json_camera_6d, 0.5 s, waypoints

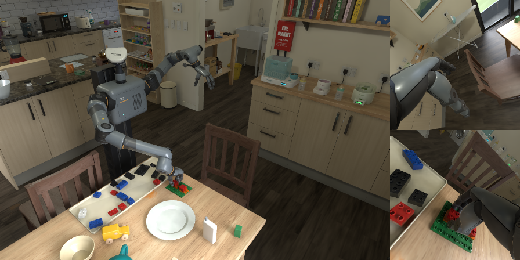R -118 308 1556, -2 86 51, 61 -39 69, 25, tips 17 25 123, 25 67 125, 6 67 124, -14 43 57. L 57 -296 1775, 1 86 52, -91 -21 36, 96, tips 17 13 122, 29 -106 123, 6 -107 125, -18 -107 121. Base. Camera 1106, 0 -85 -52
{"right": {"position": [-0.118, 0.308, 1.556], "rotation": [-0.789, -0.329, 0.519, 0.614, -0.391, 0.685], "gripper": 0.025, "thumb": [0.017, 0.025, 0.123], "index": [0.025, 0.067, 0.125], "middle": [0.006, 0.067, 0.124], "ring": [-0.014, 0.043, 0.057]}, "left": {"position": [0.057, -0.296, 1.775], "rotation": [-0.421, 0.472, -0.775, -0.907, -0.211, 0.364], "gripper": 0.096, "thumb": [0.017, 0.013, 0.122], "index": [0.029, -0.106, 0.123], "middle": [0.006, -0.107, 0.125], "ring": [-0.018, -0.107, 0.121]}, "base": [0.000, 0.000, 0.000]}

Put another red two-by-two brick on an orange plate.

{"right": {"position": [-0.119, 0.321, 1.564], "rotation": [-0.789, -0.337, 0.514, 0.614, -0.392, 0.685], "gripper": 0.010, "thumb": [0.022, 0.062, 0.109], "index": [0.023, 0.046, 0.118], "middle": [0.006, 0.049, 0.117], "ring": [-0.013, 0.043, 0.057]}, "left": {"position": [0.058, -0.294, 1.774], "rotation": [-0.421, 0.472, -0.775, -0.907, -0.213, 0.363], "gripper": 0.096, "thumb": [0.017, 0.013, 0.122], "index": [0.029, -0.106, 0.123], "middle": [0.006, -0.107, 0.125], "ring": [-0.018, -0.107, 0.121]}, "base": [0.000, 0.000, 0.000]}
